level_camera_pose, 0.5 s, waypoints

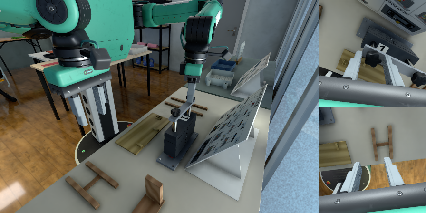R -155 208 299, 1 100 -1, -53 0 -85, 43. L 112 255 489, 0 100 0, -28 0 -96, 40. Base. Camera 462, 0 53 85, 100 -1 0
R461552325501600499447500415043 L528564372500600500472500404040 B500500500

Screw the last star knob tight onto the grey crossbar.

L528564372501600500526500403023
